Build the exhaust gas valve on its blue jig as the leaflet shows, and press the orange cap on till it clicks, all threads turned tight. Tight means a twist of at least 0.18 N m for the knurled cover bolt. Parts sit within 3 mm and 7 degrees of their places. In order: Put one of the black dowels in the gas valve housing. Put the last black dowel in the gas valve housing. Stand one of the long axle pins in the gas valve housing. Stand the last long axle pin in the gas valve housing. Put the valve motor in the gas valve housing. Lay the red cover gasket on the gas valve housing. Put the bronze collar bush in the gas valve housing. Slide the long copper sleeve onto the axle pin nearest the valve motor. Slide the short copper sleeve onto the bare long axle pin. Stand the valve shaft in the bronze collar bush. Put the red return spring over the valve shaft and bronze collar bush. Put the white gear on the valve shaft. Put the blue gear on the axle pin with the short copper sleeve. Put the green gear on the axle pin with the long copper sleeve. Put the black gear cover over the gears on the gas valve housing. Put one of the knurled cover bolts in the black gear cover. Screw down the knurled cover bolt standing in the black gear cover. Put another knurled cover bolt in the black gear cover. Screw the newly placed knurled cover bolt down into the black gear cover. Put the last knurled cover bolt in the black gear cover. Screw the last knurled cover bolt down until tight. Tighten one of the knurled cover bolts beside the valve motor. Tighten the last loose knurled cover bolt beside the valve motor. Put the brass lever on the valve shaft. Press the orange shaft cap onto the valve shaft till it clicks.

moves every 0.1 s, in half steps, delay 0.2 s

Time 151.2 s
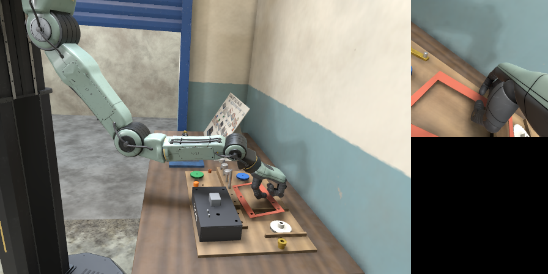C519 R568629468514599506598485516006t522538628i524572629m508553581r486550572e446581468

R500468500e500466500
R499460502e500460500
R499450502e500458500
R500450500e500458500
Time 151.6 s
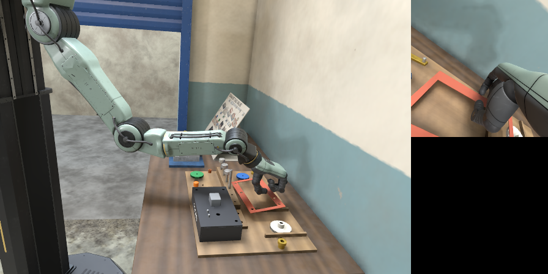C519 R567624468514599506598485516006t522538628i524572629m508553582r486550573e446577468

R500454500e500458500
R500458500e500458500
R500458500e500458500
R500458500e500458500
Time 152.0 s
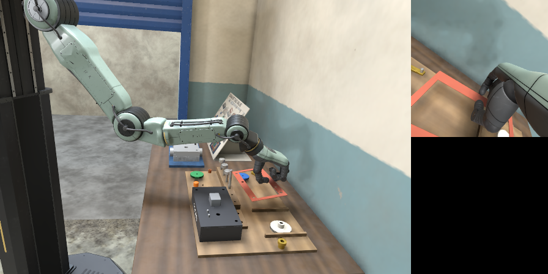C519 R567613468514599506598485516006t522538628i524572629m508553582r486550573e446568468

R500456500e500458500
R500460500e500458500
R500460500e500458500
R500460500e500458500
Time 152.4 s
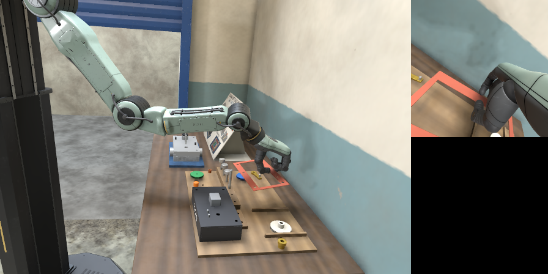C519 R567604468514599506598485516006t522538628i524572629m508553582r486550573e446558468

R500460500e500458500
R500458500e500458500
R500456500e500458500
R500458500e500460500
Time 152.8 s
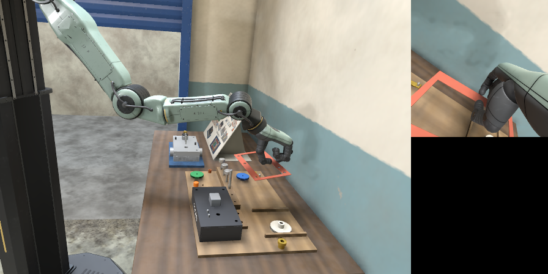C519 R567595468514599506598485516006t522538628i524572629m508553582r486550573e446549468

R500460500e500462500
R500464500e500462500
R500466500e500460500
R498472499e498460499
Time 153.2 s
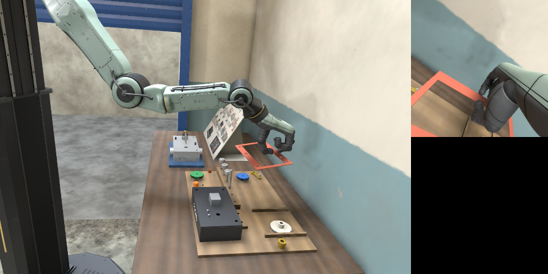C519 R568586468514599506598485516006t522538628i524572629m508553582r486550573e446540468

R498482499e498472499
hold
hold
hold
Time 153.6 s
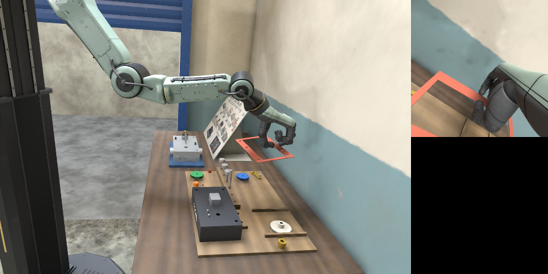C519 R567581468514599506598485516006t522538628i524572629m508553582r486550573e446532468

hold
hold
R487500516500486500500
R470504534499472502500
R457510545498462503500
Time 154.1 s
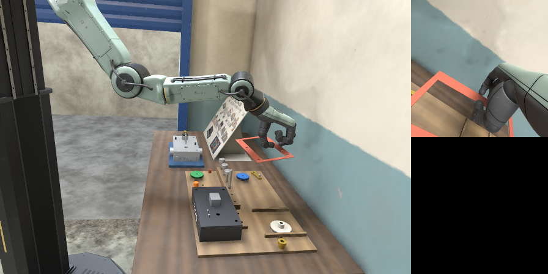C519 R567581468514599506598485516006t522538628i524572629m508553582r486550573e446533468

R449510554498454503500
R446512559498450503500
R447512558500448504500t501503499i500499500m500500501r500500501
R446512559500448504500
